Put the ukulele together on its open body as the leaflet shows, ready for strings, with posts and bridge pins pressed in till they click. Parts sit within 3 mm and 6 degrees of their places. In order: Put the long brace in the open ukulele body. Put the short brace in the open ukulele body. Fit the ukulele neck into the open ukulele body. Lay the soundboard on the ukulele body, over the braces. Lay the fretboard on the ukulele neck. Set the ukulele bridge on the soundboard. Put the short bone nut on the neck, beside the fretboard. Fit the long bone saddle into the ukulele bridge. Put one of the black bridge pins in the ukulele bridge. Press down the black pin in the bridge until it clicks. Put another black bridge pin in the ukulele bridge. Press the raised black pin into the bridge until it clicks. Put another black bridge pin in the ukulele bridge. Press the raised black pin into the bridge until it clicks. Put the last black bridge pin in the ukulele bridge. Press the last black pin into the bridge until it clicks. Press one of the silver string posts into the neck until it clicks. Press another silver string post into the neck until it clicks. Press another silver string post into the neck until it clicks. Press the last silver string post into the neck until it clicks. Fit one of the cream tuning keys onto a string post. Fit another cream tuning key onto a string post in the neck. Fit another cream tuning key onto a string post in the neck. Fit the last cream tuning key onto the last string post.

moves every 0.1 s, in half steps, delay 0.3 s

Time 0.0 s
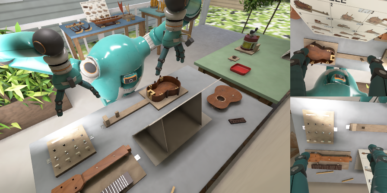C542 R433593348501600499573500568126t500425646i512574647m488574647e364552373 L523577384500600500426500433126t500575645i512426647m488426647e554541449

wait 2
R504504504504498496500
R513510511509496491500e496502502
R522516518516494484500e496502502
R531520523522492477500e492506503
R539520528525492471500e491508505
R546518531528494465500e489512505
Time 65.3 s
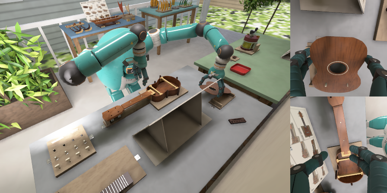C542 R490606398501600501456500590048t500467645i512532647m488532647e430570362 L592639418493600494440501580117t500568646i512434647m488434647e592577494

R474524451500522502500 L380488526502500500500e493480495
R485528472500512500500 L377494514
R492524487498504500500 L376498504
R500514496 L377500494502500502500
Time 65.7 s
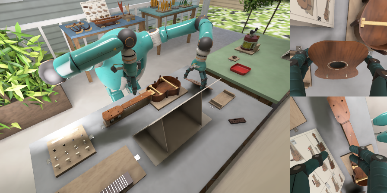C542 R481606382501600500477500597048t500467645i512532647m488532647e413569363 L568634429494600494440501580116t500568646i512435647m488433647e592572504

L378500486502500500500e474480414
L379500482t500486501i500510501m500513501e465478407
L385500479502500500500t500493499i500506500m500508500e459482406
L403504479t500495499i500505500e456488414
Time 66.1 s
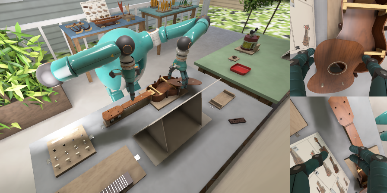C542 R480611379501600499480501598048t500467645i512532647m488532647e409571363 L541633429494600495440500580099t500557649i512442648m488440649e590569494

L436504483t500494498i500506499m500506499
L475502493t500507497i500497498m500497498
R500500502 Lt500503498i500498498m500497498
Lt500501498i500501498m500500498
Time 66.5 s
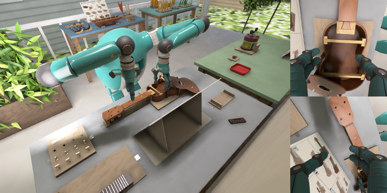C542 R480611379501600499480501598048t500467645i512532647m488532647e409571363 L518634425495600497440500580080t500547648i512450649m488450649e581564474

L500500500t500496499i500503499
Lt500495500i500505500m500504500
Li500505500m500505500
Lt500498500i500505500m500505500
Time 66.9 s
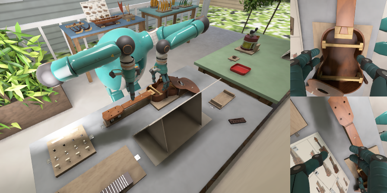C542 R480611379501600499480501598048t500467645i512532647m488532647e409571363 L517634425495600496440500580081t500549646i512451647m488450647e579564471

Li500505500m500505500
Lt500499500i500505500m500505500
Lt500496500i500505500m500505500
Li500505500m500505500
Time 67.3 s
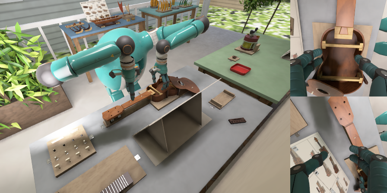C542 R480611379501600499480501598048t500467645i512532647m488532647e409571363 L517634425495600496440500580072t500545646i512456646m488456646e579564471

Lt500495500i500505500m500505500
Lt500495500i500505500m500505500
Lt500495500i500505500m500505500
Lt500495500i500505500m500505500
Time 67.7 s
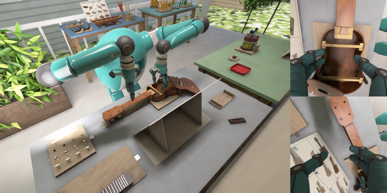C542 R480611379501600499480501598048t500467645i512532647m488532647e409571363 L517634425495600496440500580063t500542646i512462646m488461647e579564471

Lt500495500i500505500m500505500
Lt500495500i500505500m500505500
Lt500495500i500505500m500505500
Lt500495500i500505500m500505500
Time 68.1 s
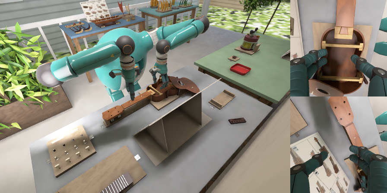C542 R480611379501600499480501598048t500467645i512532647m488532647e409571363 L517634425495600496440500580052t500536646i512468647m488467647e579564471

Lt500495500i500505500m500505500
Lt500495500i500505500m500505500
Lt500495500i500505500m500505500
Lt500495500i500505500m500505500
